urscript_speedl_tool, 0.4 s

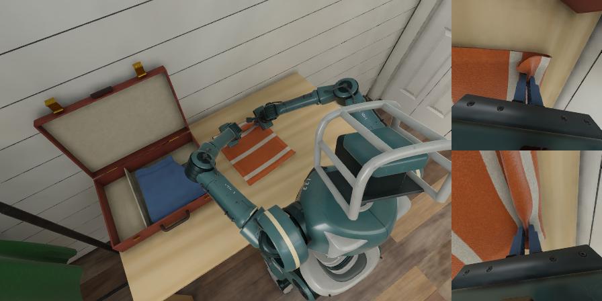R 78 976 796, -25 86 44, -42 -51 75, 9. L -91 976 702, -25 86 44, -42 -50 75, 5. Base. Camera 1006, -8 84 54, 100 9 0

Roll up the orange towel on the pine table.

speedl(in_tool([0.001, 0.003, -0.001, 0.00, -0.01, -0.01]), a=5) # right
rq_move(199) # right
speedl(in_tool([0.000, 0.000, 0.000, 0.00, 0.00, 0.00]), a=5) # left
rq_move(244) # left
set_base([0.000, 0.000, 0.000])
